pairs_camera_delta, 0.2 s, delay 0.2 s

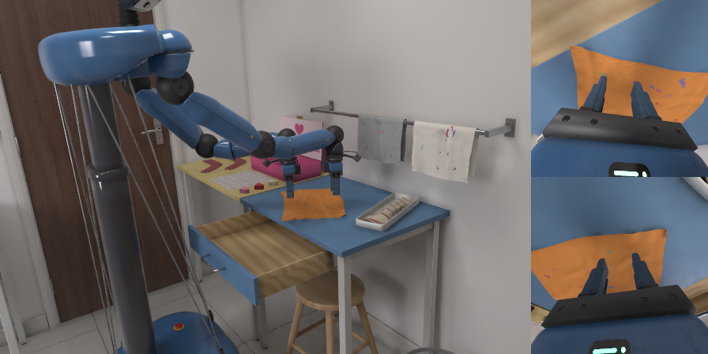R 278 52 1723, 7 96 29, -2 29 -96, 44. L 99 63 1732, 7 96 28, 3 -29 96, 45. Base. Camera 1431, -7 -96 -29

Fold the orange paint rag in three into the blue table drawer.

R: position x=+2 y=+18 z=+6 rotation rx=+0.1 ry=+0.0 rz=-0.1 | L: position x=+2 y=+19 z=+5 rotation rx=+0.0 ry=+0.0 rz=+0.0 | base forward=+0 left=+0 turn_left=+0.0
